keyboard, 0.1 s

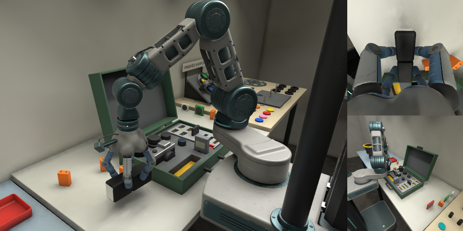R -114 471 662, 0 100 0, -8 0 100, 59, tips 0 -38 156, 39 0 157, 0 39 157, -39 0 157. Base. Camera 563, 1 38 93, 100 -4 0

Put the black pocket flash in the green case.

> d12 r13 w9 x15
